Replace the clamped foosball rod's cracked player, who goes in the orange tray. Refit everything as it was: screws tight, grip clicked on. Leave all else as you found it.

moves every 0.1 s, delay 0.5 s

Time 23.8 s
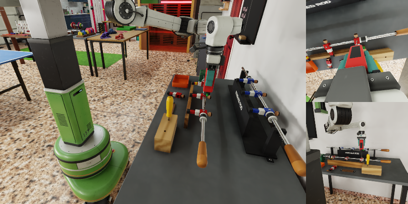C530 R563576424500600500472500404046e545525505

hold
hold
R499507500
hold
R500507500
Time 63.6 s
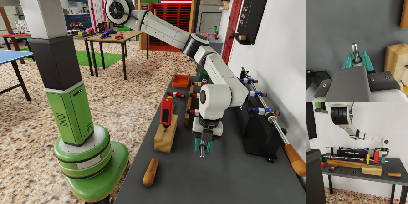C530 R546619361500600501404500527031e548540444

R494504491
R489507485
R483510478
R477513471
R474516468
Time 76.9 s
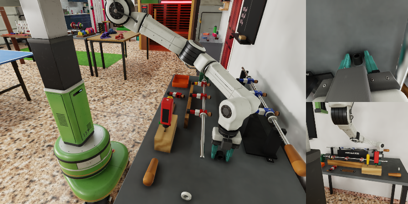C530 R569634369500600500404500527045e545546443

R493474542e506489548
R492486548e501494551
R492494551e497497552
R492499552e493499552
R492500550e490500549
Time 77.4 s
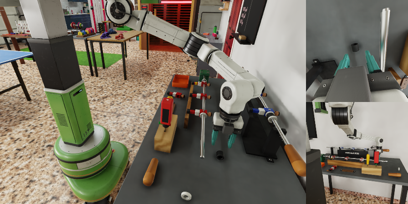C530 R568617374500600500404500527051e551538453

R492501544e490497542
R494501536e490498534
R496500525e492499523
R497500515e495499514
hold
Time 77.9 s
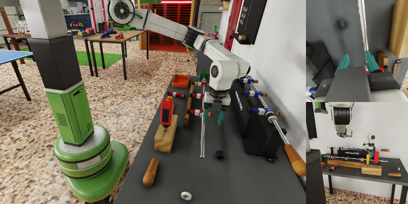C530 R564610399500600500404500527051e551535480

R500500502
hold
hold
R500504500
R500509500
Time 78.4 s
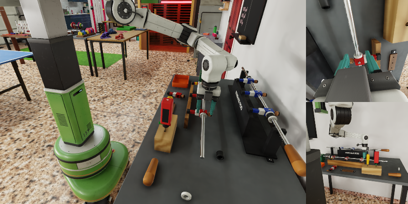C530 R561610416500600500404500527051e546534496

R500515500
R500518500
R499516500
R499511500
R500506500
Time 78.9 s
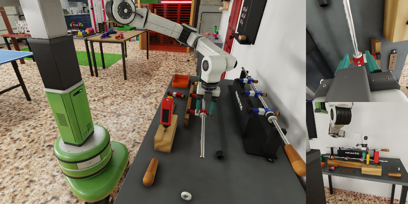C530 R561611417500600500404500527051e546534496

R500502500
hold
R500499500500500500475
hold
hold
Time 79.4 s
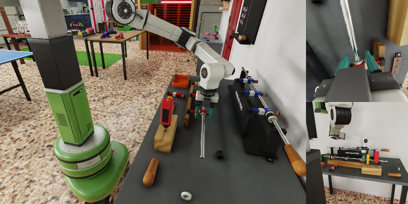C530 R561619417500600500404500527051e545539495

hold
hold
hold
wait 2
R500500500500500500493
R500500500500500500504
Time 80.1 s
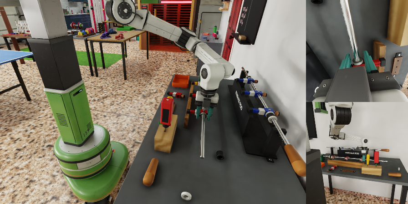C530 R561619417500600500404500527036e545539495

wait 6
R498499495
R497499490
R495500482
R493500475
R490500465e509502469
R488499457e509502461
R486499452e507504456
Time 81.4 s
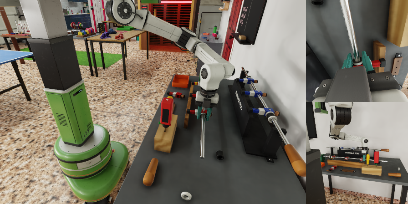C530 R561619415500600500404500527031e545539494

R485500450e505504454
R486500449e503503453
R486499450e500503452
R486499450e497502452
R486500450e494501451
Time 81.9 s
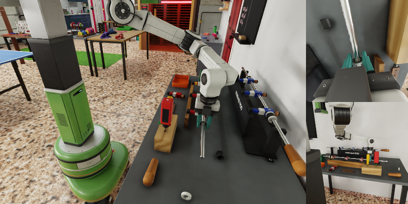C530 R556619398500600501404499527031e548540480

R486500450e492499451
R487499452e489500453
R488499458e489498459
R490500466
R493499476
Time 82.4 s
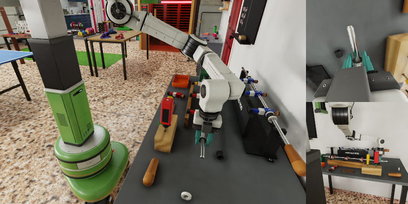C530 R549619371499600501404499527031e549542454

R495500486
R494501494
R491503498
R483506502
R475510506
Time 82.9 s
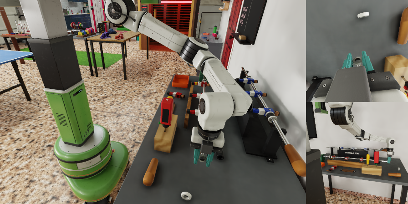C530 R542619348500600501404499527031e543541429

R471515515
R471517523e501512518
R478516527e503510522
R487512527e503508522
R494508521e502506518
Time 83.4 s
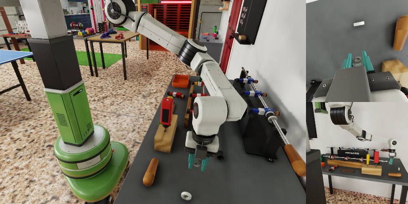C530 R536621347500600500404500527031e542543427

R497505513e502503511
R499502505
hold
hold
hold
